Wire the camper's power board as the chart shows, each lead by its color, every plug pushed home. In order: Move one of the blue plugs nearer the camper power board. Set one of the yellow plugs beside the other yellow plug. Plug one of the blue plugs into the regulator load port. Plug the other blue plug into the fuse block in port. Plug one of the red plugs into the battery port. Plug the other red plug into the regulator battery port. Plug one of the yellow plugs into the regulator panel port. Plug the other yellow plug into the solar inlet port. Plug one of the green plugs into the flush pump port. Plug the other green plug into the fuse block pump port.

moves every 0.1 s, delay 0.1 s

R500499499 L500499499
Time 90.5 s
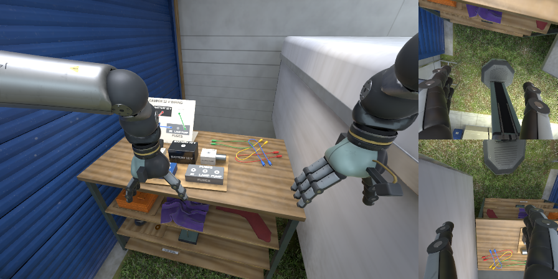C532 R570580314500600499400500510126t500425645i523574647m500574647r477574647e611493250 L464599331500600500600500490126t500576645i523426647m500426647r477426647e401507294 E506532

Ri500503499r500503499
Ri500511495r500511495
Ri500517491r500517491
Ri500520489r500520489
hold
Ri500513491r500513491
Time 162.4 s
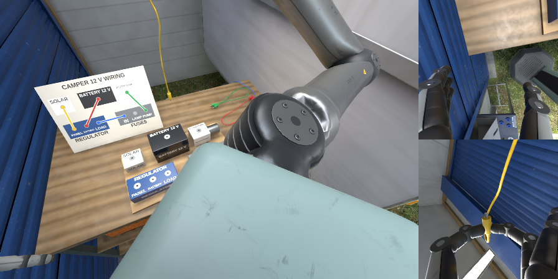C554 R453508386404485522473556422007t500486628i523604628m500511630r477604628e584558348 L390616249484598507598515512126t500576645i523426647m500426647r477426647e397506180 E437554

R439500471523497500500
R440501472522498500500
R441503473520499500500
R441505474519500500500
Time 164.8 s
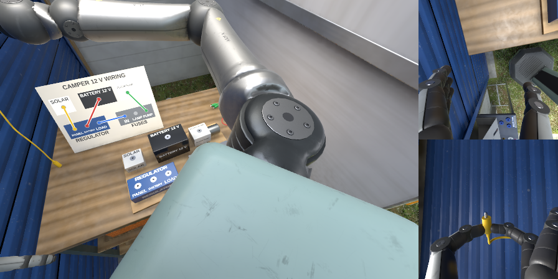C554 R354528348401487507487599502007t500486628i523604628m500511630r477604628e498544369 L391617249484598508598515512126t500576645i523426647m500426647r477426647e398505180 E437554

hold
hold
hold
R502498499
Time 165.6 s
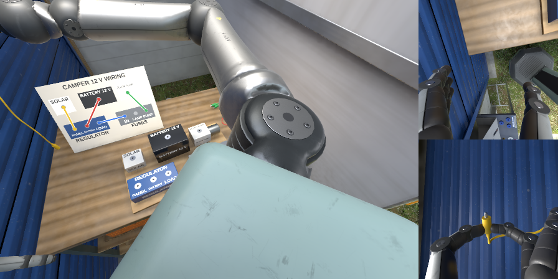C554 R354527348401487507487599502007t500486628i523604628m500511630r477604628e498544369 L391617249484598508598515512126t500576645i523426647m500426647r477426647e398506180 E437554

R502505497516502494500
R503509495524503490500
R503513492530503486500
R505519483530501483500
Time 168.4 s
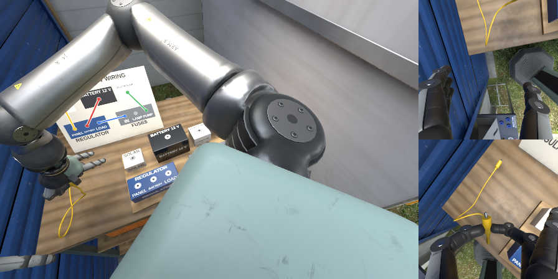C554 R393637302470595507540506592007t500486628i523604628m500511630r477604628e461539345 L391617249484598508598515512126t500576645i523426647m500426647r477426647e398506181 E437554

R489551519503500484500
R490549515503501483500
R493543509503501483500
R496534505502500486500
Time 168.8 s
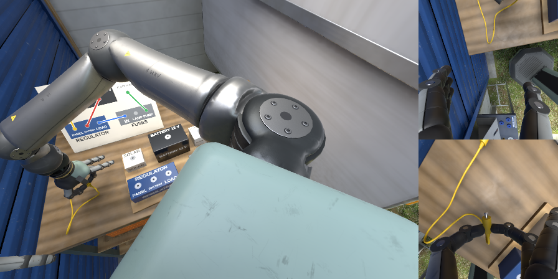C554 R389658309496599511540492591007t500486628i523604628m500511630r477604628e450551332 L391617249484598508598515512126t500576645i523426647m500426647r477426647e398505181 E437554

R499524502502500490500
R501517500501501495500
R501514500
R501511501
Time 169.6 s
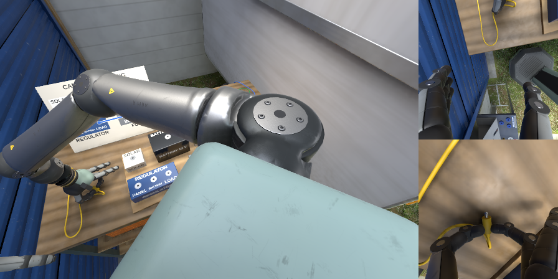C554 R389671310506599512539487591007t500486628i523604628m500511630r477604628e445560322 L391617249484598508598515512126t500576645i523426647m500426647r477426647e398505181 E437554

hold
hold
hold
hold
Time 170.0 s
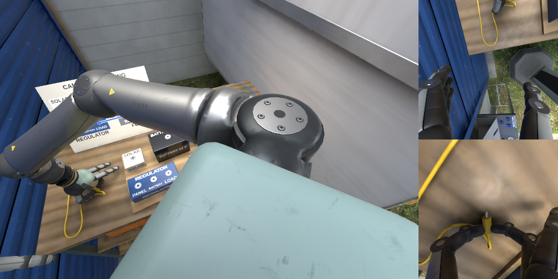C554 R389671310505599512539487591007t500486628i523604628m500511630r477604628e445560322 L391617249484598508598515512126t500576645i523426647m500426647r477426647e398505181 E437554

hold
hold
hold
hold
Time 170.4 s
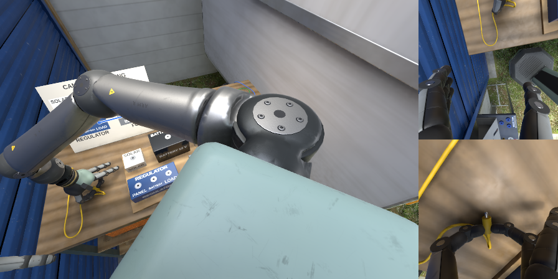C554 R389671310505599512539487591007t500486628i523604628m500511630r477604628e445560322 L391617249484598508598515512126t500576645i523426647m500426647r477426647e398505181 E437554

hold
hold
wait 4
R501493501
R499487503501502500500
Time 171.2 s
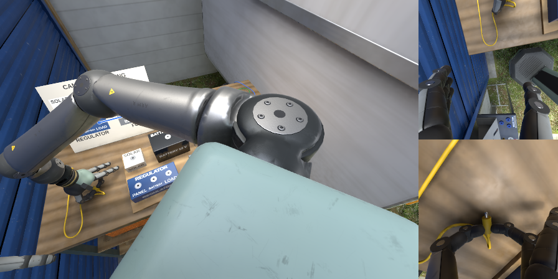C554 R389671310505599512539487591007t500486628i523604628m500511630r477604628e445560322 L391617249484598508598515512126t500576645i523426647m500426647r477426647e398505181 E437554

R492487511501507502500
R486491519502513503500
R484495523502515503500
R484498522502515504500
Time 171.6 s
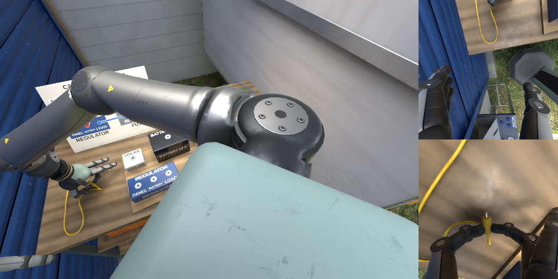C554 R384666316504599514552486585007t500486628i523604628m500511630r477604628e444560320 L391617249484598508598515512126t500576645i523426647m500426647r477426647e398505181 E437554

R485499520502514504500
R487499518502512504500
R489500516501511504500
R491501514501510503500
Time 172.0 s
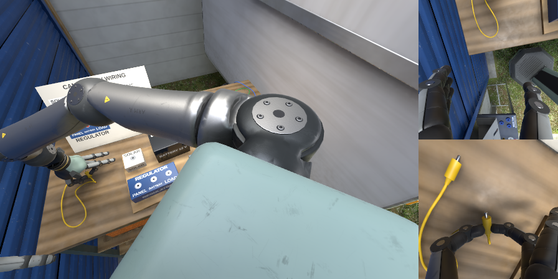C554 R377667324502599515568487572007t500486628i523604628m500511630r477604628e443563315 L391617249484598508598515512126t500576645i523426647m500426647r477426647e399505181 E437554

R494504510501507502500
R497508506501504501500
R499507503
R502506500
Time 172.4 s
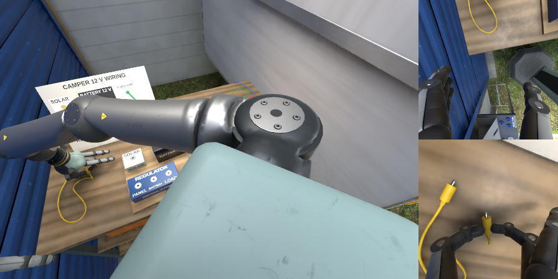C554 R373669328501599516575488566007t500486628i523604628m500511630r477604628e441570307 L391617249484598508598515512126t500576645i523426647m500426647r477426647e398505181 E437554

R503503500
hold
R503499500500500501500
hold
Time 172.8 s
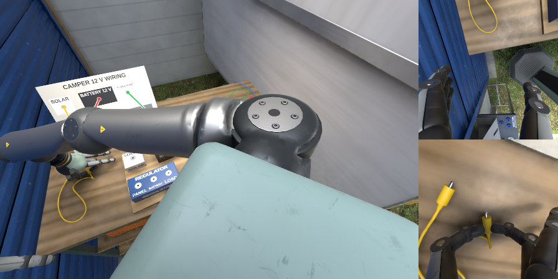C554 R373671329501599516575488566007t500486628i523604628m500511630r477604628e441571305 L391617249484598508598515512126t500576645i523426647m500426647r477426647e398505181 E437554

hold
hold
hold
R504499500
R506499501
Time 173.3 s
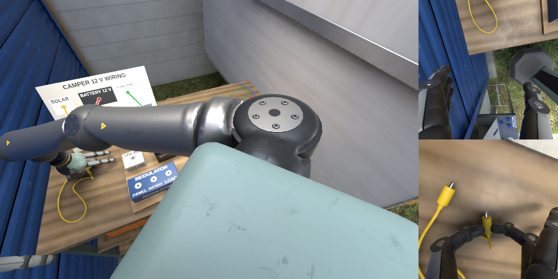C554 R373671329501599516575489566007t500486628i523604628m500511630r477604628e441570307 L391617249484598508598515512126t500576645i523426647m500426647r477426647e398505181 E437554

hold
hold
hold
hold
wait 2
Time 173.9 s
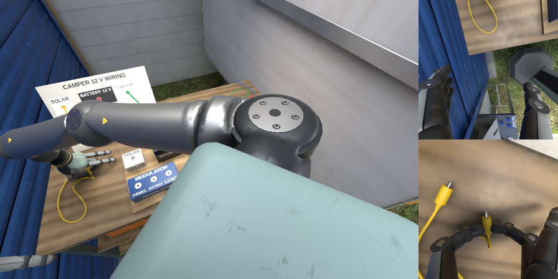C554 R374671329501599516575489566007t500486628i523604628m500511630r477604628e442569309 L391617249484598508598515512126t500576645i523426647m500426647r477426647e398505181 E437554

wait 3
Rt500507496m500487493
Rt500501500m500499500
Rt500499500m500500501
Rm500501500
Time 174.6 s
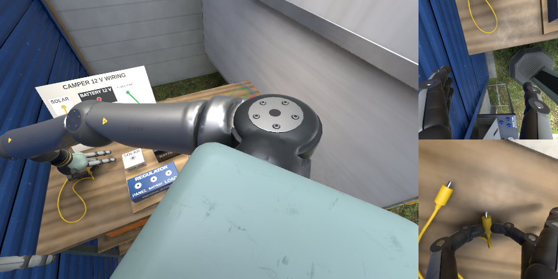C554 R374671329501599516575489566009t500485629i523604628m500511631r477604628e442569309 L391617249484598508598515512126t500576645i523426647m500426647r477426647e398505181 E437554

Rt500499499
Rt500499499m500501499
Rt500495500m500505499
Rt500492501m500509499
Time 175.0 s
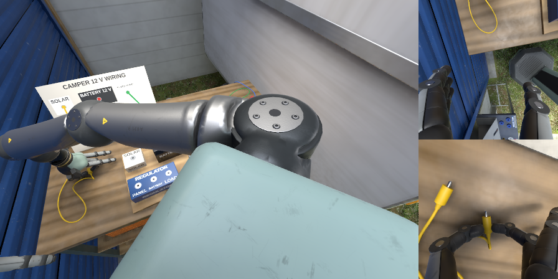C554 R374671329501599516575489566011t500484628i523604628m500513631r477604628e442569309 L391617249484598508598515512126t500576645i523426647m500426647r477426647e398505181 E437554

Rt500493501m500508500
Rt500496500i500499501m500504500r500499501
Rt500499500
Rt500501500m500499500
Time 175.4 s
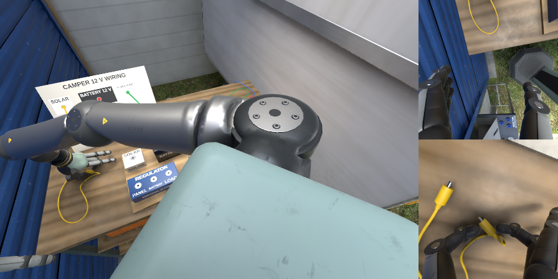C554 R374671329501599516575489566025t500477629i523603628m500520630r477603628e442569309 L391617249484598508598515512126t500576645i523426647m500426647r477426647e398505181 E437554

hold
hold
R503493499
R503485499t500501500
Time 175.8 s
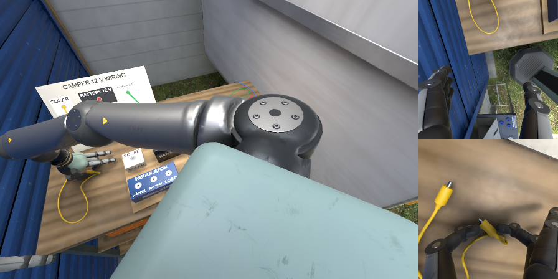C554 R374671329501599516575489566024t500478629i523603629m500520630r477603629e442569309 L391617249484598508598515512126t500576645i523426647m500426647r477426647e398505181 E437554

R505477501500501500500
R508472503
R511463505499501500500
R515454507498502500500
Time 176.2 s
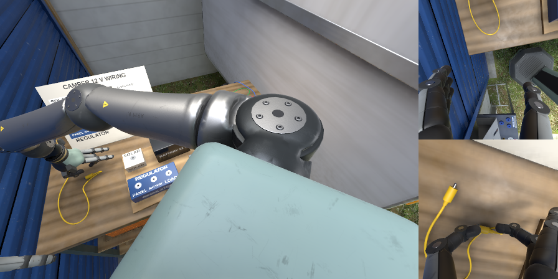C554 R374662329501599516575489565023t500479629i523603629m500519630r477603629e443562316 L391617249484598508598515512126t500576645i523426647m500426647r477426647e399505181 E437554

R520452511497503500500
R527453514496504500500e522461535
R533461519495506500500e528461536
R540471523494508500500e534470538
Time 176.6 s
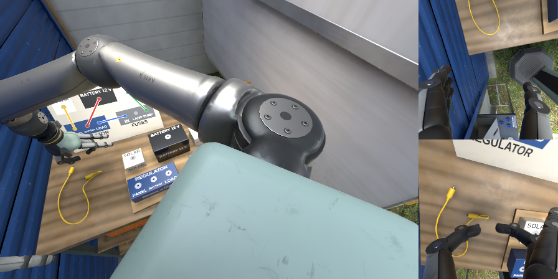C554 R384640335500599512579492561023t500479629i523603629m500519630r477603629e455541338 L391617249485598508598514512126t500576645i523426647m500426647r477426647e398505180 E437554

R544482525493508499500e538483538
R544489526493508499500e538493535
R537497521494507499500
R527505515496505499500
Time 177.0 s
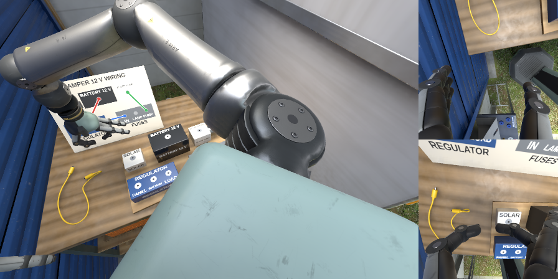C554 R401633345501600502586498552023t500479629i523603629m500519630r477603629e471536353 L391617249484598508598515512126t500576645i523426647m500426647r477426647e398505180 E437554

R518508509497503499500
R508504503
hold
hold
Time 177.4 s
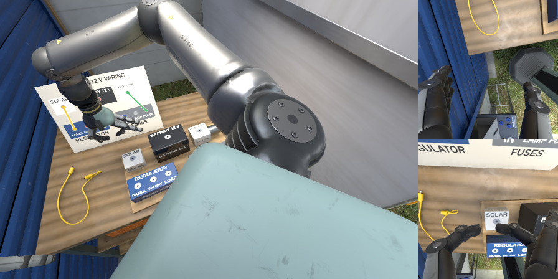C554 R408635349502600498587499548023t500479629i523603629m500519630r477603629e475537357 L391617249484598508598515512126t500576645i523426647m500426647r477426647e398505180 E437554

hold
hold
R500499499
R499499499
R499499499
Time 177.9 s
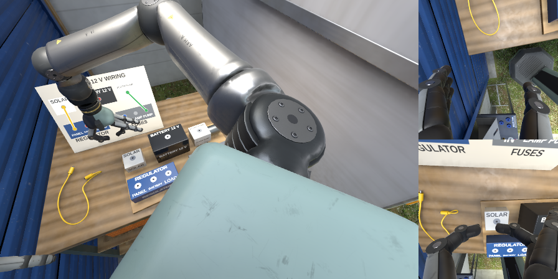C554 R407635349502600499587499548023t500479629i523603629m500519630r477603629e475537356 L391617249484598508598515512126t500576645i523426647m500426647r477426647e398505180 E437554

hold
hold
R501499499
B495500493
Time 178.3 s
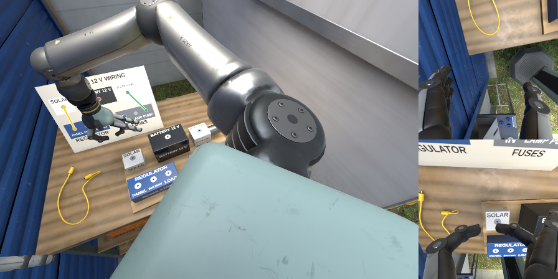C554 R407635349502600499587499548023t500479629i523603629m500519630r477603629e475537356 L391617249484598508598515512126t500576645i523426647m500426647r477426647e398505180 E437554

B484500478
B472499461
B464499449
R506497500 B460500444
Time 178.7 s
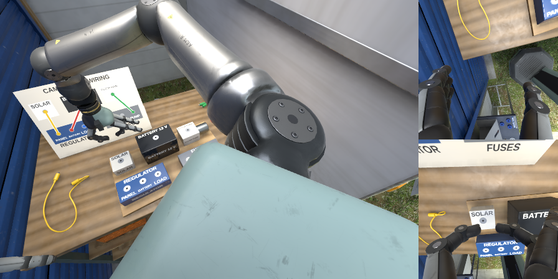C554 R408636348503600499587498548023t500479629i523603629m500519630r477603629e473537356 L392617249485599508598514512126t500576645i523426647m500426647r477426647e400505178 E437554

B465500452
B475499466
B489500484
hold
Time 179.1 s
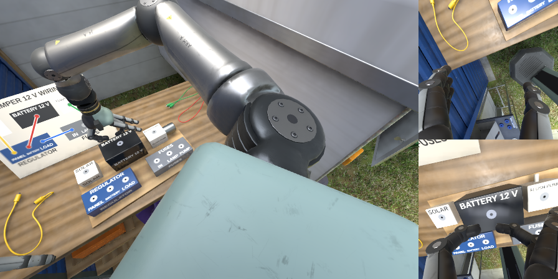C554 R405635349502600499587499549023t500479629i523603629m500519630r477603629e471538356 L389616249484598507598515512126t500576645i523426647m500426647r477426647e395506181 E437554

hold
hold
hold
hold
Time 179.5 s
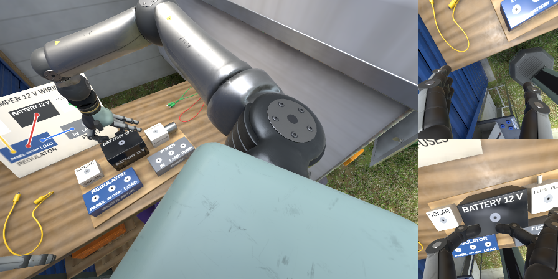C554 R407636349503600499587498548023t500479629i523603629m500519630r477603629e476537356 L391617249485599508598514512126t500576645i523426647m500426647r477426647e400506180 E437554

hold
hold
hold
hold
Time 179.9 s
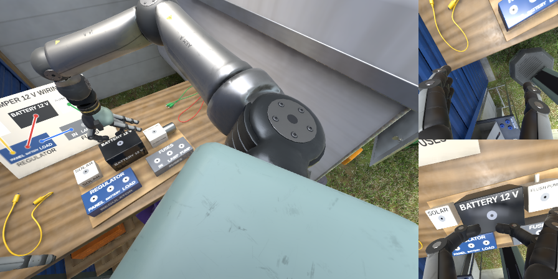C554 R407635349502600499587499548023t500479629i523603629m500519630r477603629e474537356 L391617249484598508598515512126t500576645i523426647m500426647r477426647e398505180 E437554

E501500
E516500
E544498
E577497
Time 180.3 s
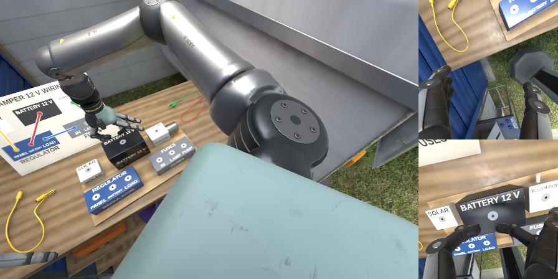C553 R415635355502600499590499543023t500479629i523603629m500519630r477603629e483537358 L392617256485598509599515506126t500576645i523426647m500426647r477426647e395505187 E440554

E598496
E602496
E584496
E553498
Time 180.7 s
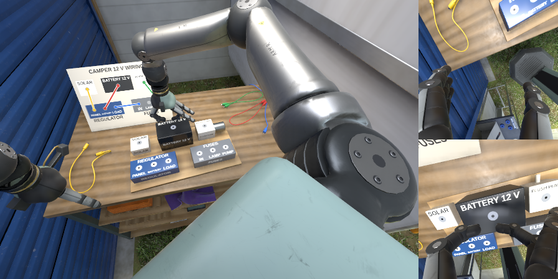C553 R465636377502600498600499507023t500479629i523603629m500519630r477603629e530538356 L408617294489598513594515470126t500576645i523426647m500426647r477426647e386506228 E461553

hold
hold
hold
hold
